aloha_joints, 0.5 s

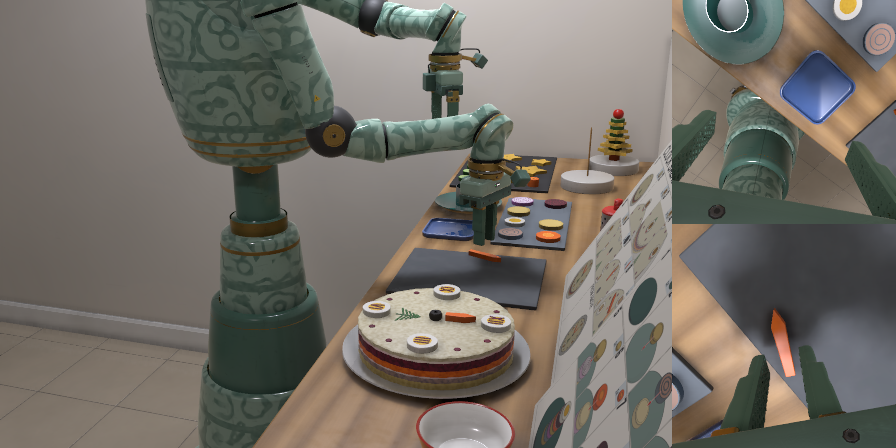R joints 16 2 0 79 39 -114 87, 424 -257 903, 0 -1 -100, -76 -65 0, 26. L joints 66 9 -83 86 101 -110 111, 412 -11 1072, 0 0 -100, 0 -100 0, 110. Torso joints 537. Base. Camera -25 -1534 1391, 12 94 -32, 99 -14 -3
[1.159, 0.155, -1.457, 1.495, 1.765, -1.922, 1.935, 1.00, 0.278, 0.030, 0.005, 1.371, 0.680, -1.995, 1.514, 0.24, 0.537, 0.000, 0.000, 0.000]

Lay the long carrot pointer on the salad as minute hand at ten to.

[1.159, 0.155, -1.457, 1.495, 1.765, -1.922, 1.935, 1.00, 0.288, 0.055, -0.029, 1.273, 0.651, -1.870, 1.463, 0.19, 0.537, 0.000, 0.000, 0.000]
